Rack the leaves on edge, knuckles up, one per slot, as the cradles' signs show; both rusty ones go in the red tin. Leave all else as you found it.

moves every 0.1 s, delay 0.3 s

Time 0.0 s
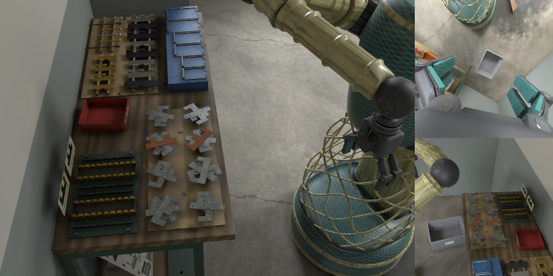C548 R598708410500600501542501409112e530636509

hold
R499500501 B500500501
B500500503
R498500502500501500500 B500500507
R497500502 B500500511
R495500503500501500500 B500500514
R493500504500502500500 B500500516
R491499506500503500500 B500500518
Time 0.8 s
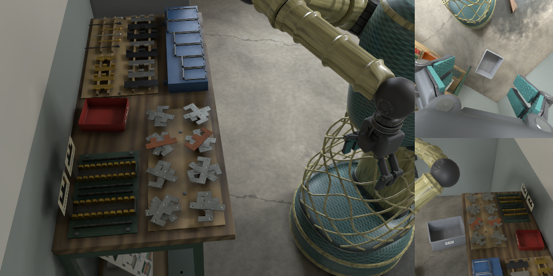C548 R598708410500600501542501409112e530636508

R489499507500503500500 B500500520
R487500508500503500500 B500500521
R486501509500503500500 B500500522
R485500510500504500500 B500500523
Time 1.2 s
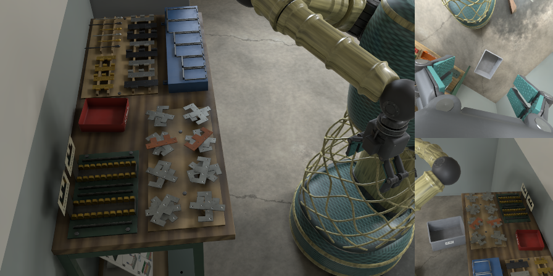C548 R601708409500600501544500410112e529636505

R485500510500504500500 B500500522
R484499510500504500500 B500500521
R484500510501504500500 B500500520
R485500509501504500500 B500500518
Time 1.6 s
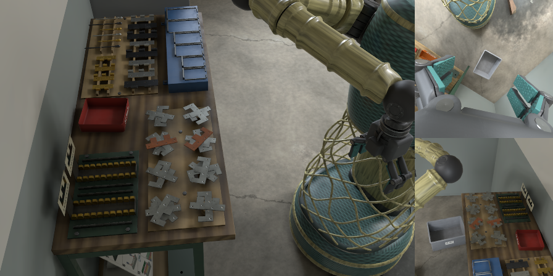C548 R602708408500600500546500411112e527636501

R486500508500504500500 B500500515
R487499508500503500500 B500500512
R488499508500503500500 B500500509
R491500507 B500500506
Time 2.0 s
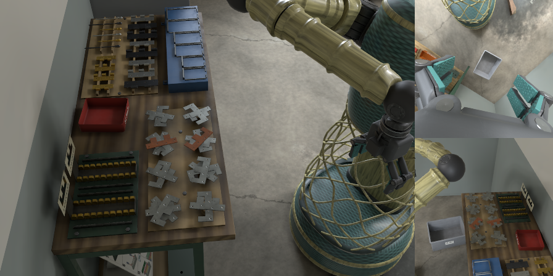C548 R602708408500600501546501411112e525636499

R493500505500502501500
R494500504
R495500503500501500500
hold
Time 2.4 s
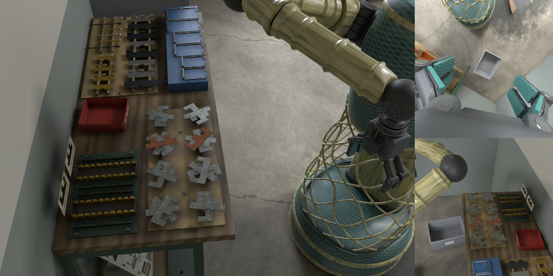C548 R600708409501600501544500410112e522636500

R499500500500501500500
hold
hold
hold
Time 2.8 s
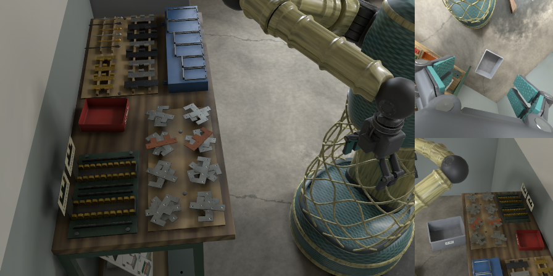C548 R598708410500600500543500410112e521636502

R496501502500504500494
R491502504500508500500
R480503510500513500500
R468506516500516500500
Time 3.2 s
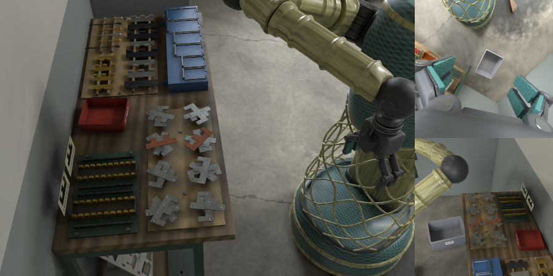C548 R598708410500600500542500409112e521636502

R455509522500518500500
R447510526500520500500
R444511527500520500500
R444512527500518500500
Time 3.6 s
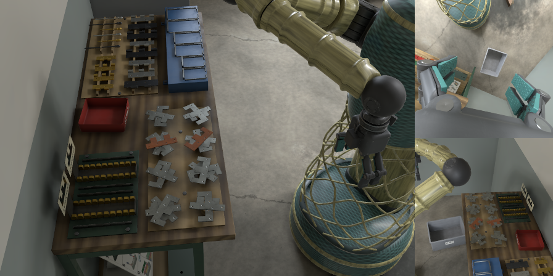C548 R590709414500600500525500403106e518636509

R445512526500517500500
R444512526500517500500
R444512527501517501500
R445512527501517501500
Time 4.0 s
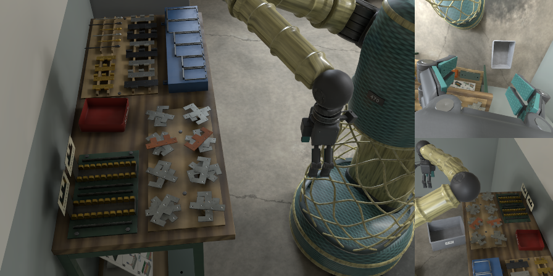C548 R566714425501600500497500400106e509639530

R445512526500517501500
R445513526500517500500e493516539
R444514527501517500500e494517537
R444514527501517501500e496515534
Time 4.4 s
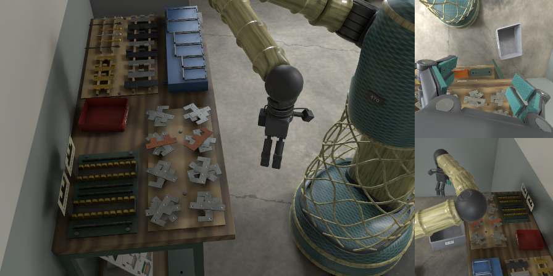C548 R542720436501600500471500404106e504644549

R445514526500516501500
R446514526500516501500
R445516526500517501500
R445516526500517501500
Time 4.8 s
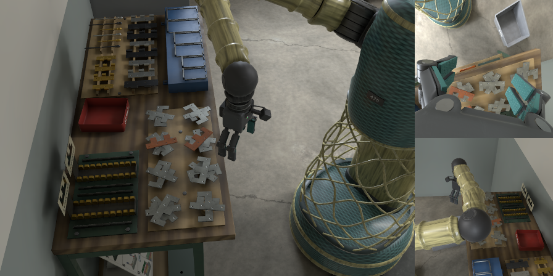C548 R518726448501600500448501415106e501651566

R446517525500517501500
R447518525501518501500
R447520525501519501500
R449522524500519501500e498516512
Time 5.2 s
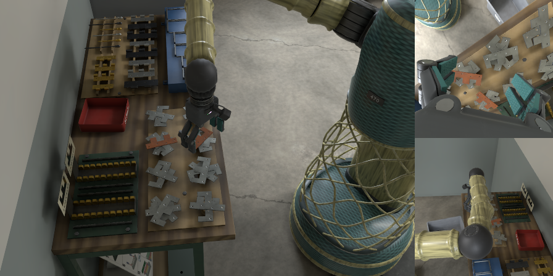C548 R494732459501600500428500430106e501657578

R458523520500518501500
R469521514500516501500
R482517507500512501500
R492511502500507501500
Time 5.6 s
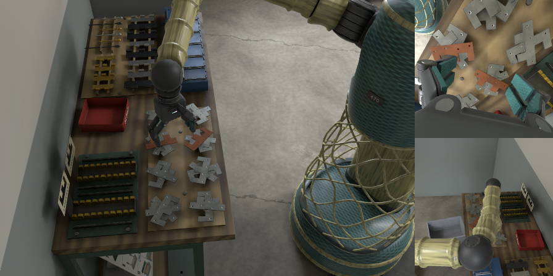C548 R471741470501600500412501453106e500663585

R499506500500503501500
hold
hold
hold
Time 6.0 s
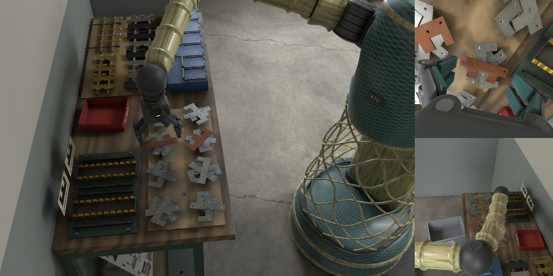C548 R461749474501600500405500470106e500666586

hold
hold
R501499499
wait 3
R502502498501500499500
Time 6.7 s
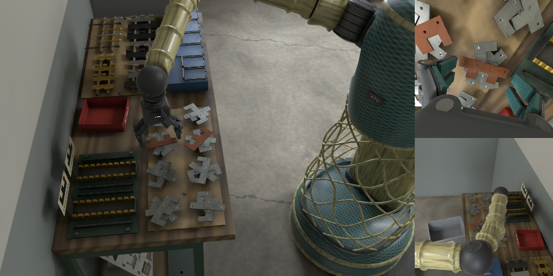C548 R461750474500600500404500470106e500666586

R504505497
R503506498501500500500
R501505500
R501503500
R501502499
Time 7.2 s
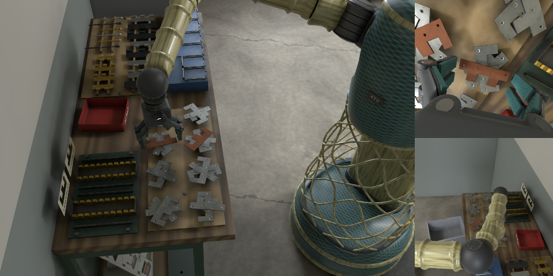C548 R462751473501600501405501470106e499666584

hold
R500500500
hold
hold
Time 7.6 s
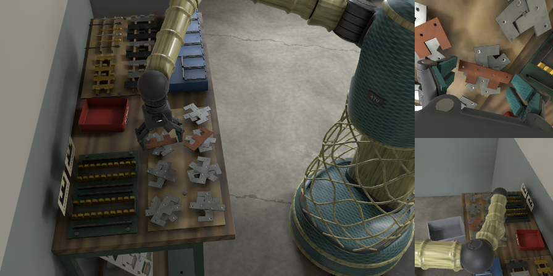C548 R463753473501600501404501470106e499667584

R501499499500500500484
hold
hold
hold
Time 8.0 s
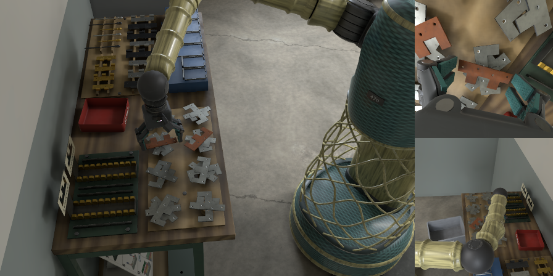C548 R462753473501600501404501470106e499667584

R500499500
R500494500
R500488501500501500500
R495482505500502500500
R487480511500504500500
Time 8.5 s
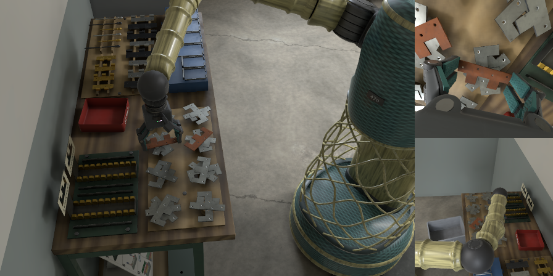C548 R462752473501600501404501470099e499667584

R474482521500506500500
R463486530500507500500
R457491536500507500500
R454494538500507501500
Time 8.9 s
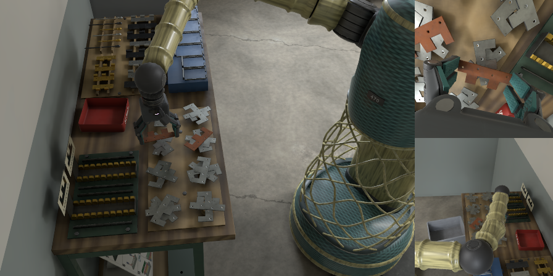C548 R460746476501600501404501473099e500665586

R454496537500506501500e501509511
R454499538501506501500
R454503538501507501500
R455504536500507501500
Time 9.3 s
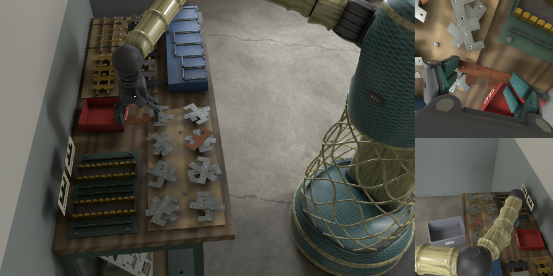C548 R442742490501600500401501484099e502666593

R461505531500507501500
R470507525500506501500
R481507515500504501500
R490506508500503501500
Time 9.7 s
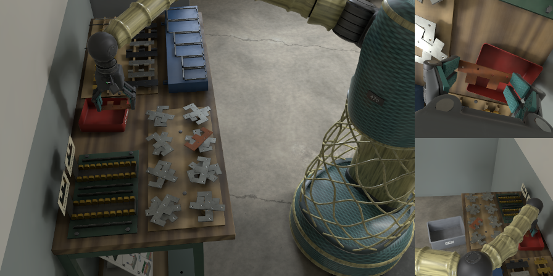C548 R421742506501600500400501493099e501670595

R497503502
R500501500
R501499499501500501500
hold
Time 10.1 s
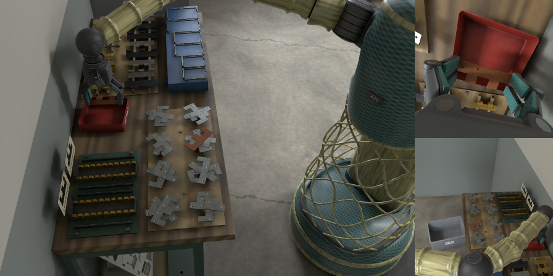C548 R412745514501600499400501501099e501672594

R501499499
R501500499
R500505499499500500500
R499510498
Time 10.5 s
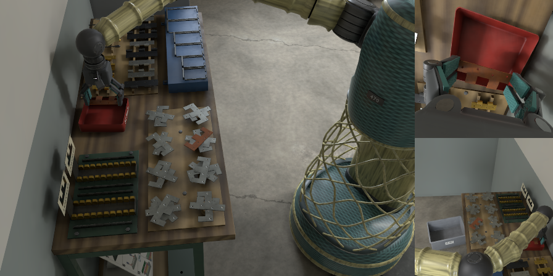C548 R412746514500600500400500501099e501672594

R500517499499500499500
R500520499
R500519499
R501516499
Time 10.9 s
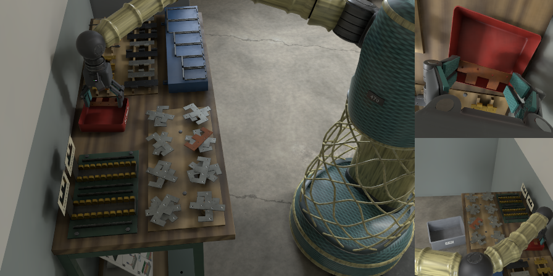C548 R411748514500600499400500501099e500673593

R501511500
R501506500
R501502500
hold
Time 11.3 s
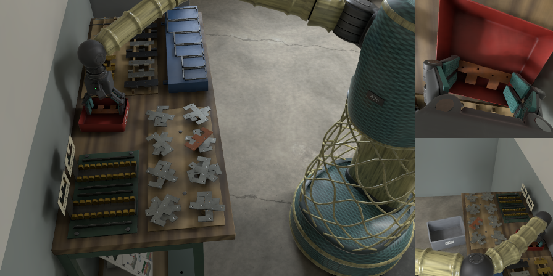C548 R411757513501600499400501501099e499676592

hold
R501500500500500500510
R501500500500500500507
hold
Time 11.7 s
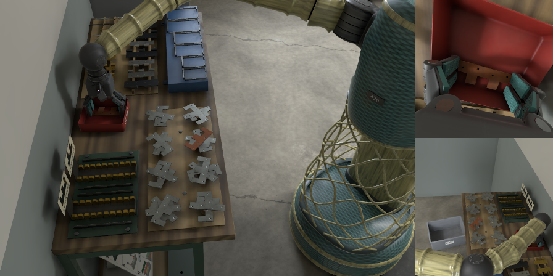C548 R411758513501600499400501501099e499677592

hold
R500496499
R501490499
R501480499
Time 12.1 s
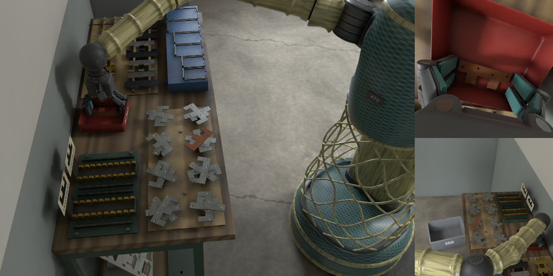C548 R411759513501600499400501501106e499677593

R501470500
R503466496500498501500
R507470489500495502500
R513476477500490503500
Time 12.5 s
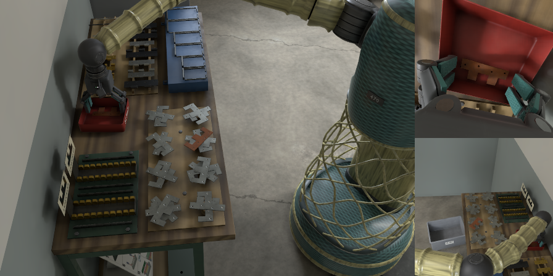C548 R411753513501600499400501501106e500675593

R522480462502485504500
R528483450503482504500
R532486445504482503500
R533490444505482503500e495490470
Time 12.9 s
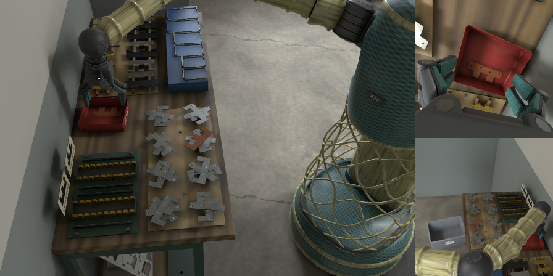C548 R415741507497600499401497490106e501670593

R532493444505482503500
R532496444505483503500
R533497443505483503500
R534498443505483503500
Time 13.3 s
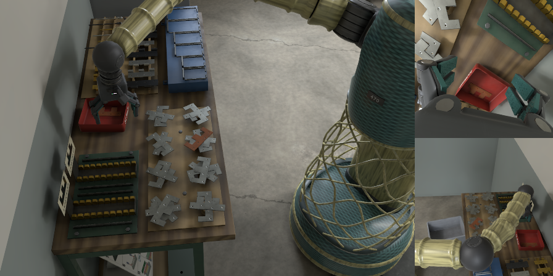C548 R429736483491600504407493463106e500664583

R533500443505484504500
R532502444504484504500
R533503444504484503500
R533504444505485503500
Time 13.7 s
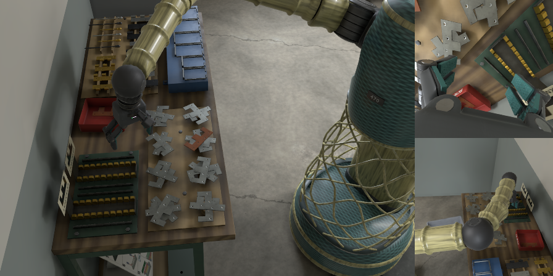C548 R443735459485599508420493440106e498659566

R533505443505486504500e505499449
R533508443505486504500
R532510444504486504500
R528512450504487503500
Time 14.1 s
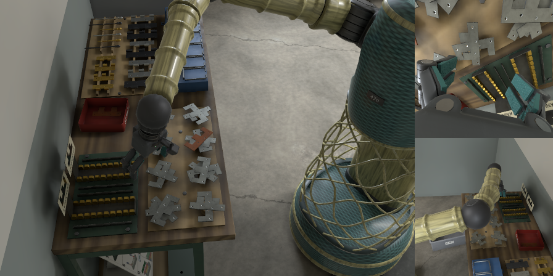C548 R457737435477597511436494423106e500656546

R524515460504489503500
R516515473504492502500
R509513486503495502500
R504509494501497501500
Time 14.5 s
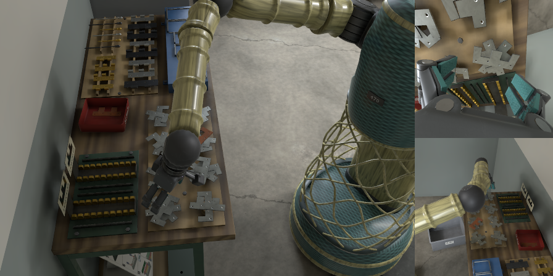C548 R470742413470595513453497412106e503657523

hold
R500500500500500500500
hold
hold
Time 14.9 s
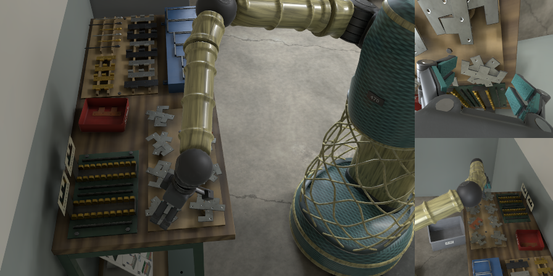C548 R474747407467593514459500409106e506659514

R500504501
R500508501
R500512501
R500513500
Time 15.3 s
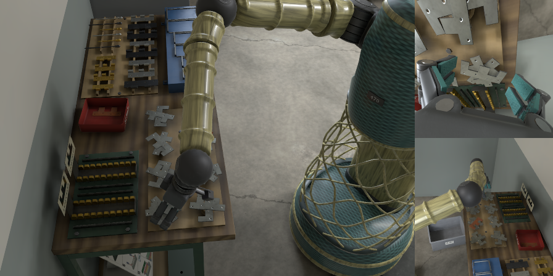C548 R474747407467593514459500409106e506659514

R500511500500499500500
R500508500
hold
hold
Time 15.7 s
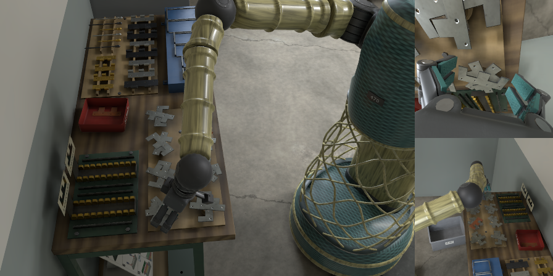C548 R474752407467593514459500409106e505661513

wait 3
R500500500
hold
R500500501
hold
R500500500
R501500499500500500484
